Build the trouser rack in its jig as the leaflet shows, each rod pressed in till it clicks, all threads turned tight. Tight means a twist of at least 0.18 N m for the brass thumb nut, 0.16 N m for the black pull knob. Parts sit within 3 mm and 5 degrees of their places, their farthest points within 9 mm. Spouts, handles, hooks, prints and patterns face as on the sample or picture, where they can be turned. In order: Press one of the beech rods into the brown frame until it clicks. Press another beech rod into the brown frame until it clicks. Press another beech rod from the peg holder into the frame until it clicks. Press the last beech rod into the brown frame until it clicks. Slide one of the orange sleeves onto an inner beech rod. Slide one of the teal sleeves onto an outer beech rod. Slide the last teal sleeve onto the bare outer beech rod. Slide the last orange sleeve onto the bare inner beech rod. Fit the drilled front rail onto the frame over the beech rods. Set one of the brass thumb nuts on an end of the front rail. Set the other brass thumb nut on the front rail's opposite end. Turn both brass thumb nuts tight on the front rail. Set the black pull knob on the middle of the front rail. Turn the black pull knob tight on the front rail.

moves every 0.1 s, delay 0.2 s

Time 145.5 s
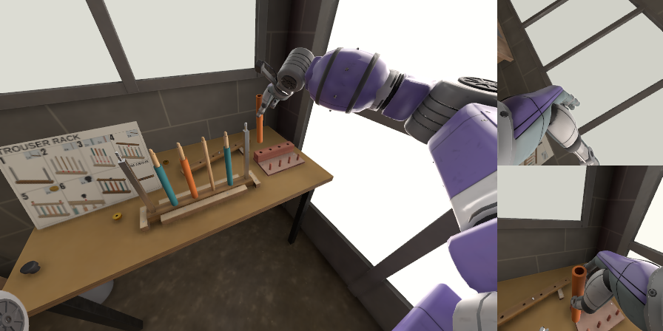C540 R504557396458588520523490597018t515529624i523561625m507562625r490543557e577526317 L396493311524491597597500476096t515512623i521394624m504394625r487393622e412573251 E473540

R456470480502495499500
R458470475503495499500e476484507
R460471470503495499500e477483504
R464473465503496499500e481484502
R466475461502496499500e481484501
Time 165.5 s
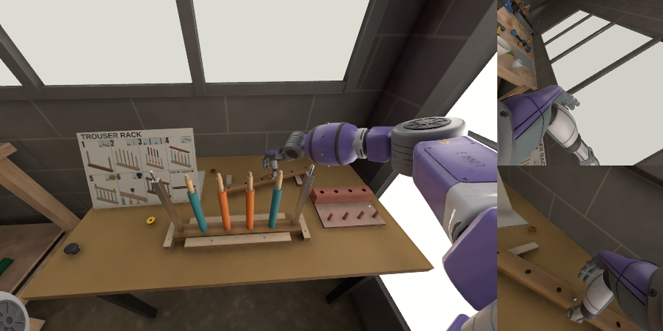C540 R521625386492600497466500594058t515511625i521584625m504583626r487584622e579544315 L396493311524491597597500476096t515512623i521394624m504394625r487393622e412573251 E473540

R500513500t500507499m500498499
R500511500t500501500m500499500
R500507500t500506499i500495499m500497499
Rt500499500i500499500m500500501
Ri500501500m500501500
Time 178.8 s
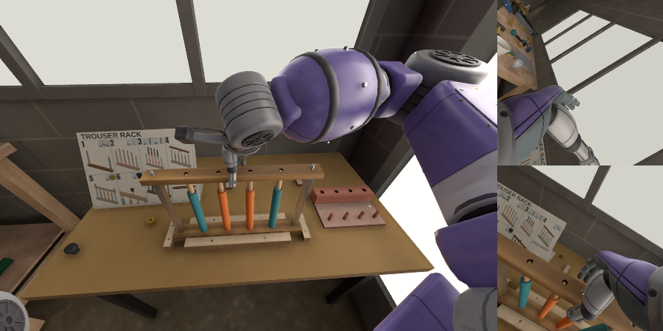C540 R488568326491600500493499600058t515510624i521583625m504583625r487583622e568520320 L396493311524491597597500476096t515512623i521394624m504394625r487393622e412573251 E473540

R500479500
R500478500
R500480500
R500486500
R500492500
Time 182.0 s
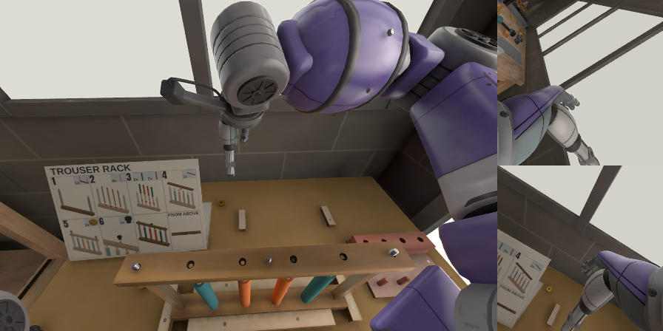C540 R488556325491600500493500600096t515488623i523604625m506606625r490540566e568514318 L396493311524491597597500476096t515512623i521394624m504394625r487393622e412573250 E473540

hold
hold
hold
hold
hold
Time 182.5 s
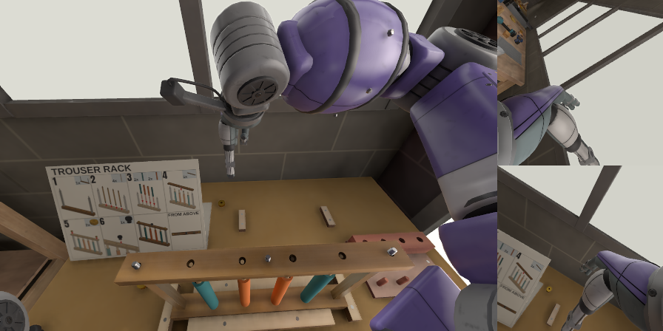C540 R488556325491600500493499600096t515488623i523604625m506606625r490540566e568514319 L396493311524491597597500476096t515512623i521394624m504394625r487393622e412573251 E473540

hold
hold
R498507503500498500500t500509502i500495501m500495500
R496515507500496499500t500514502i500490501m500489500
R493525512500494499500t500514501i500490500m500488500
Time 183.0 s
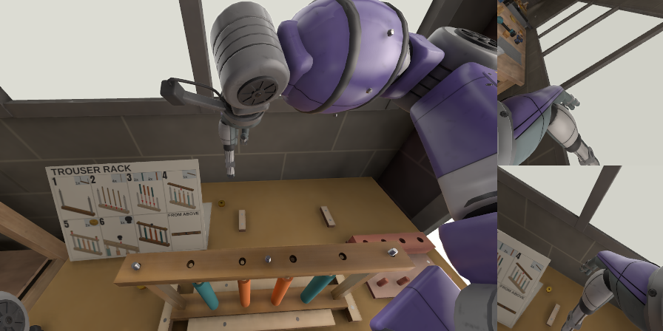C540 R488556326491600500493499600096t515488623i523604625m506606625r490540566e568514319 L396493311524491597597500476096t515512623i521394624m504394625r487393622e412573251 E473540

R490531515500493499500m500488500
R488539519501491499500i501493499m500488500
R486544521501489498500i501490500m500488500e496520504
R486548522501488498500t500501498i500489500m500488500e497521504
R486548523501488499500t500507500i500491500m500495500e494521503
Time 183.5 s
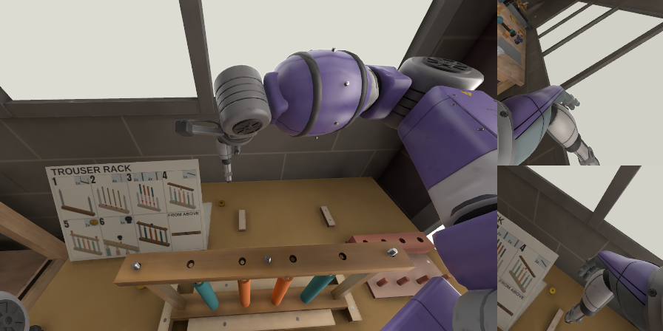C540 R483571333493600499480499598068t515505625i524589626m506587625r490540566e567522321 L396493311524491597597500476096t515512623i521394624m504394625r487393622e412573251 E473540

R486547522501488499500t500512500i500495500m500496500
R485546523501488499500t500503500i500499500
R485549522501488498500t501510499i499494499m500493498r500500498
R485548522501489498500t500502500i500499500m500499500r500500499e485520503
R487549520501490499500t500507500i500496500m500498500e484519502
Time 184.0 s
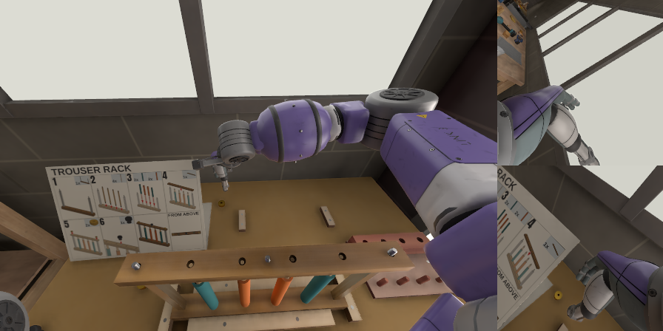C540 R476596345497600499459500591051t515512624i524578626m506577625r490540566e563533322 L396493311524491597597500476096t515512623i521394624m504394625r487393622e411573251 E473540

R489547517501491500500t499500500i500502500m500503501r500500501
R492543511501494500500
R496538506500497500500t500498500
R498529503
R499519501
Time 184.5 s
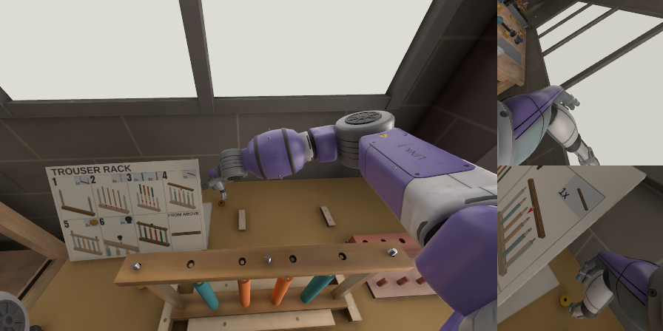C540 R471622353500600499446501584045t515517624i523577625m506577625r490540566e554546323 L396493311524491597597500476096t515512623i521394624m504394625r487393622e412573251 E473540

R500510500501500500500
hold
hold
hold
hold
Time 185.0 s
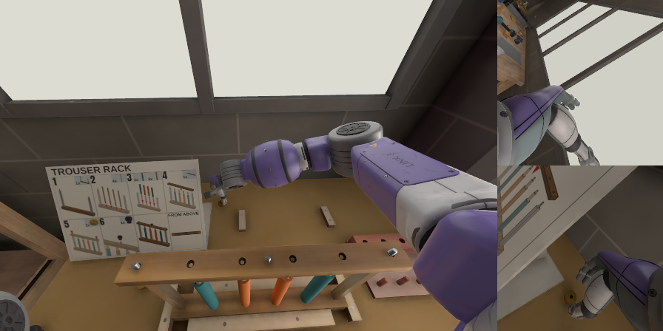C540 R471627353500600500446500584046t515516624i523577625m506577625r490540566e553550322 L396493311524491597597500476096t515512623i521394624m504394625r487393622e412573251 E473540

R500508501
R500515501t500503500i500498500m500497500e495505500
R500517501i500499500m500499500
R500513501t501507499i500497500m500497499r500500499
R500512500t500503500i500497500m500497500r500499500
R500510500t500504500i500498500m500497500r500500499
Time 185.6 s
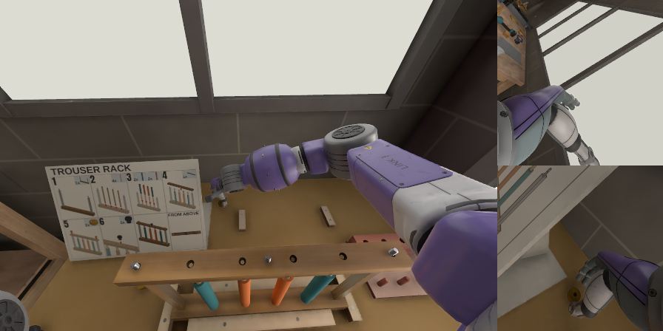C540 R471633354500600500445500584041t515520624i523576625m506575625r490540566e552552322 L396493311524491597597500476096t515512623i521394624m504394625r487393622e411573251 E473540

R500506500t500499500i500499500m500499500r500500501
Rt500503500i500498500m500498500r500501500
R500500500t500498500i500499500m501500500
Rt500501500i500498500m500498500
Rt500503500i500496500m500496500
Rr500499500
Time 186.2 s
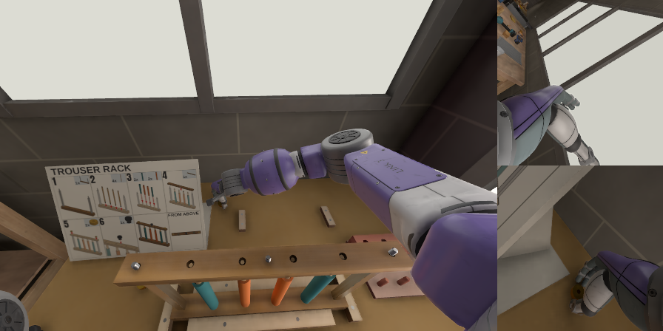C540 R471636354500600500446500584035t515522624i523572625m506572625r490541566e551554322 L396493311524491597597500476096t515512623i521394624m504394625r487393622e411573251 E473540

Rt500504500i500496500m500496500
Rt500503500i500496500m500496500
Rt500503500i500496500m500496500
Rt500503500i500496500m500495500
Rt499499500i500495500m500501500
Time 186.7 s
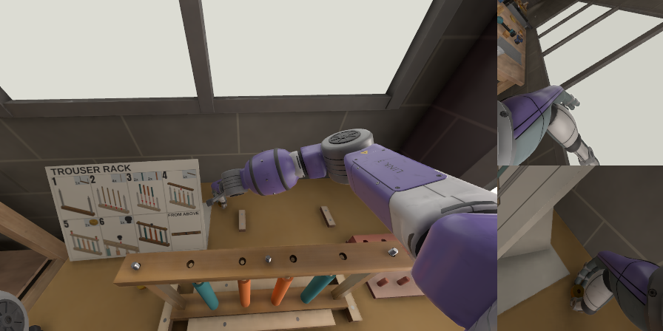C540 R471636354500600500446500584024t516527624i523566625m506566625r490540566e551554322 L396493311524491597597500476096t515512623i521394624m504394625r487393622e411573251 E473540

Ri500495500
Rt500505499i500499499m500497499
Rt501511498i500499499m500494499r500501498
Rt501509498i500500499m500495499r500500497
Ri499498500r500500497
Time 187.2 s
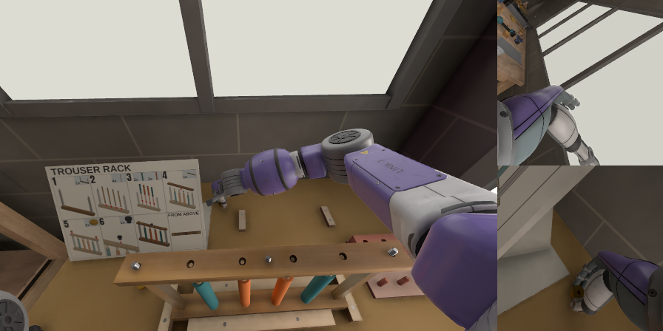C540 R471636354500600500446500584022t515527624i524563625m506564625r490540565e551554322 L396493311524491597597500476096t515512623i521394624m504394625r487393622e411573251 E473540

Rt501508498i499496499m500495498r500500497
Rt501510498i499495499r500500497
Rr500500497
Rm500495498r500501497
R500499500r500501497
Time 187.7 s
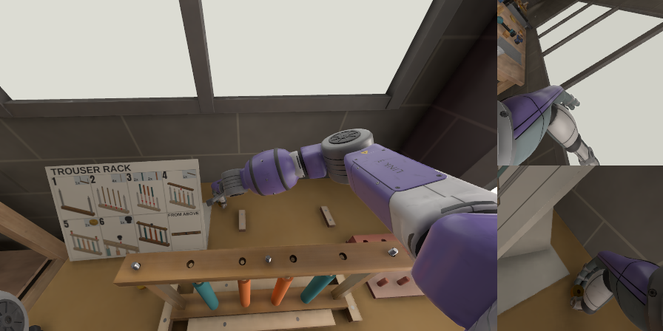C540 R471636354500600500446500584021t516528624i523563625m506564625r490540560e551554322 L396493311524491597597500476096t515512623i521394624m504394625r487393622e411573251 E473540

R500493500
R500484500
R500473500r500501499
R500463500e507477504
R500454501
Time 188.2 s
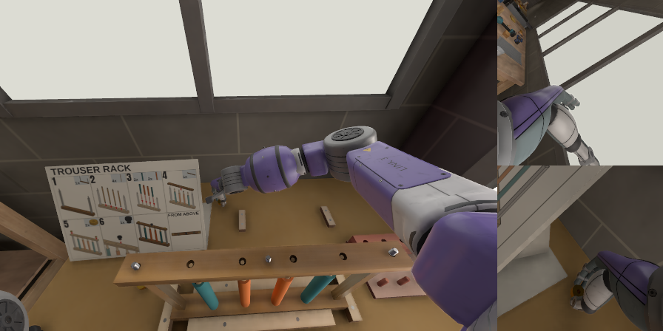C540 R471631354500600500446500584021t516528624i523563625m506564625r490541557e552552322 L396493311524491597597500476096t515512623i521394624m504394625r487393622e411573251 E473540

R500450501t500512497m500494498r500501499
R500447500t500513496i499494498m500493497
R500446500t500514496e507471501
R500445500e507470500
R500445500e506471499
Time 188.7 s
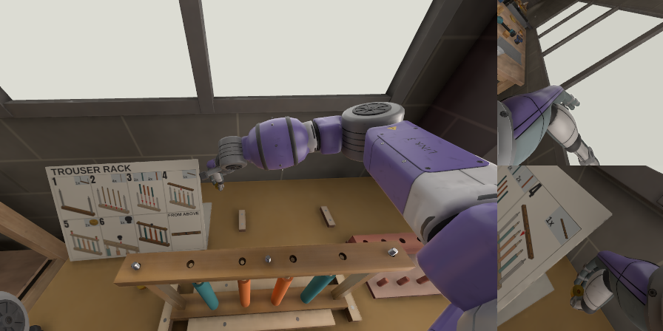C540 R471604354500600500446500584021t516528624i523563625m507564625r490543556e557537323 L396493311524491597597500476096t515512623i521394624m504394625r487393622e412573251 E473540

R500447500e503475499
R499447501e503474498
R500447500
R500444501
R500447500
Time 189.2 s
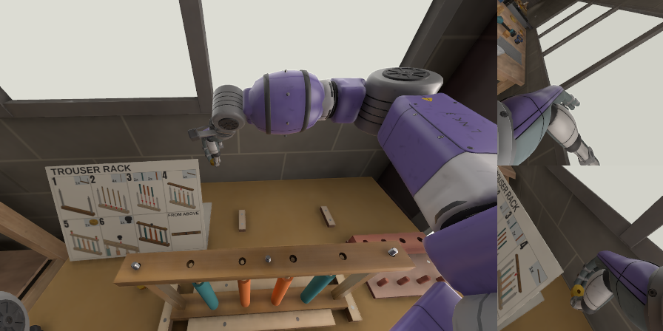C540 R471579354500600500446500584021t516528624i523563625m507564625r490543556e559526323 L396493311524491597597500476096t515512623i521394624m504394625r487393622e412573251 E473540

R499449500e497477496
R499455500e497479496
R500462501e497482496
R500472501
R500481500
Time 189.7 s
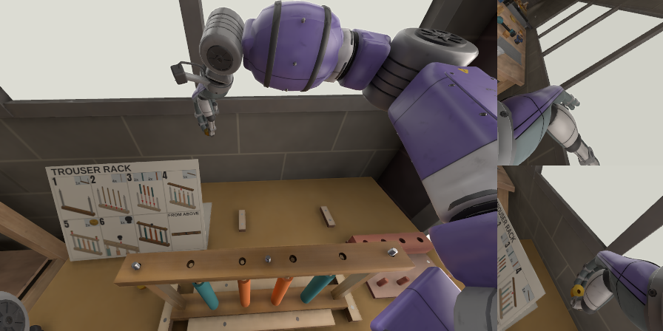C540 R471551354500600500445500584021t516528624i523563625m507564625r490543556e558512321 L396493311524491597597500476096t515512623i521394624m504394625r487393622e412573251 E473540

R500490500
hold
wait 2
Lr500502500
Li501500500m501500500r500520501
Li502500500r501552487
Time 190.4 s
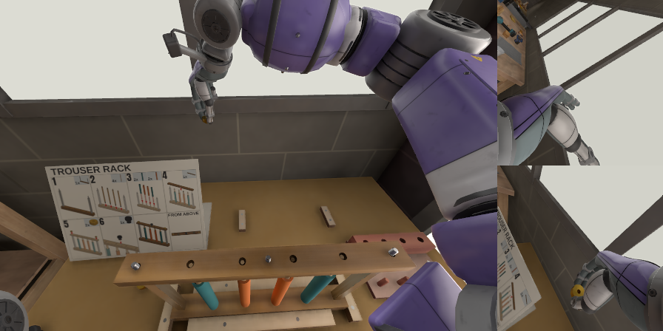C540 R471546354500600500446500584021t516528624i523563625m507564625r490543556e558510320 L396493311524491597597500476096t515512623i521394624m504394625r487394622e411573251 E473540

Li502500500m502500500r502562457
Lr502540448
Lr502513462
Lr501501487
Lr500500495
